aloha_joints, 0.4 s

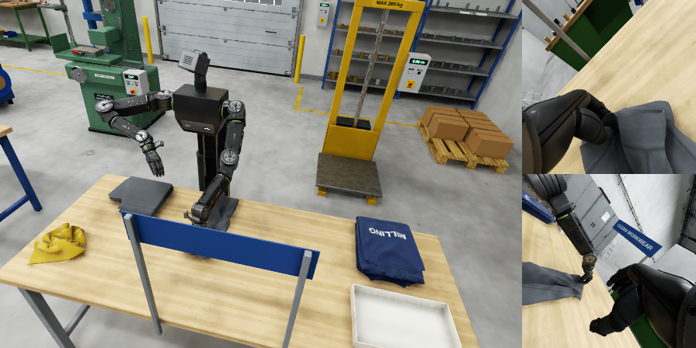R joints 80 60 -100 133 21 -33 63, 461 -72 266, 30 30 -91, 64 64 42, 60, tips 13 3 104, 18 75 105, 3 75 105, -11 76 102, -23 76 91. L joints 61 13 -79 30 58 -39 26, 687 186 30, -11 0 -99, -99 0 11, 3, tips 11 -33 104, 17 -49 105, 4 -50 105, -10 -45 102, -23 -45 92. Torso joints 840. Base. Camera 1534 608 1155, -80 -13 -58, -21 98 7
[1.067, 0.227, -1.371, 0.515, 1.005, -0.675, 0.454, 0.04, 0.011, -0.033, 0.104, 0.017, -0.049, 0.105, 0.004, -0.050, 0.105, -0.010, -0.045, 0.102, -0.023, -0.045, 0.092, 1.405, 1.050, -1.744, 2.315, 0.367, -0.572, 1.094, 0.74, 0.013, 0.003, 0.104, 0.018, 0.075, 0.105, 0.003, 0.075, 0.105, -0.011, 0.076, 0.102, -0.023, 0.076, 0.091, 0.840, 0.000, 0.000, 0.000]

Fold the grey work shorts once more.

[1.067, 0.230, -1.372, 0.521, 1.002, -0.676, 0.460, 0.00, 0.015, -0.053, 0.095, 0.016, -0.037, 0.101, 0.004, -0.044, 0.102, -0.011, -0.045, 0.102, -0.023, -0.045, 0.092, 1.404, 1.051, -1.743, 2.317, 0.365, -0.573, 1.095, 0.74, 0.013, 0.003, 0.104, 0.018, 0.075, 0.105, 0.003, 0.075, 0.105, -0.011, 0.076, 0.102, -0.023, 0.078, 0.090, 0.840, 0.012, 0.000, 0.000]
